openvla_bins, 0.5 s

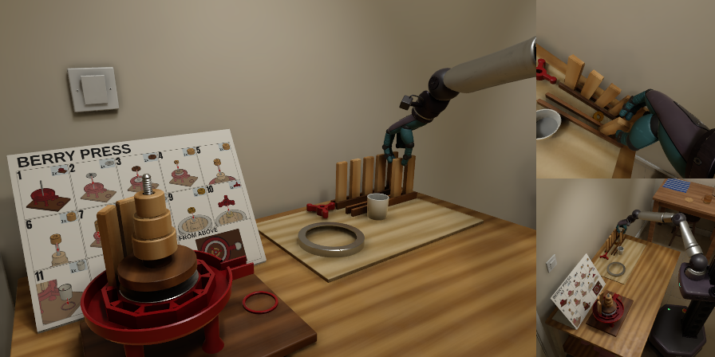R 362 -53 1061, 3 96 29, -50 -23 83, 26, tips 15 26 124, 24 67 125, 7 67 126, -10 40 66, -21 39 59. Base. Camera 402, -3 -96 -29

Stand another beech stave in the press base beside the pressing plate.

128 128 128 128 128 128 28 128 134 128 128 120 128 128 120 127 128 128 128 128 128 128 128 128 128
